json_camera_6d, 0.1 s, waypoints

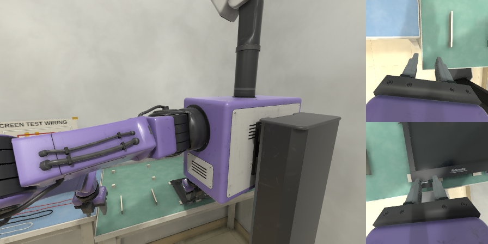R 41 337 774, -5 76 65, 91 -23 34, 30. L -326 337 633, -9 80 60, 98 -3 18, 44. Base. Camera 538, 1 -98 -21
{"right": {"position": [0.041, 0.337, 0.774], "rotation": [-0.405, -0.608, 0.683, 0.913, -0.225, 0.341], "gripper": 0.030}, "left": {"position": [-0.326, 0.337, 0.633], "rotation": [-0.163, -0.601, 0.782, 0.983, -0.029, 0.183], "gripper": 0.044}, "base": [0.000, 0.000, 0.000]}

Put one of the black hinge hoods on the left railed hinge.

{"right": {"position": [0.031, 0.350, 0.771], "rotation": [-0.394, -0.601, 0.696, 0.918, -0.219, 0.330], "gripper": 0.025}, "left": {"position": [-0.326, 0.337, 0.633], "rotation": [-0.169, -0.595, 0.786, 0.982, -0.031, 0.188], "gripper": 0.044}, "base": [0.000, 0.000, 0.001]}
